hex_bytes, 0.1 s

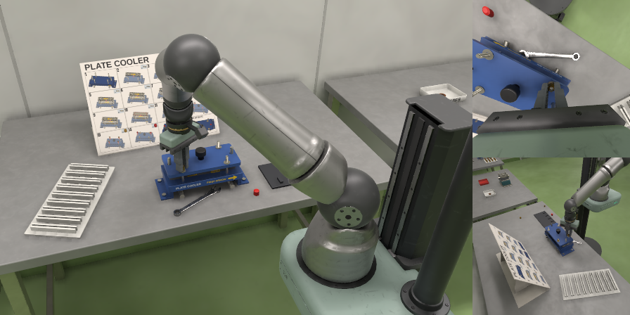R -140 750 1036, 0 100 0, -61 0 -79, 12. Camera 856, 1 57 82, 100 -2 0

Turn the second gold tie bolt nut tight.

800800800800800800C0D
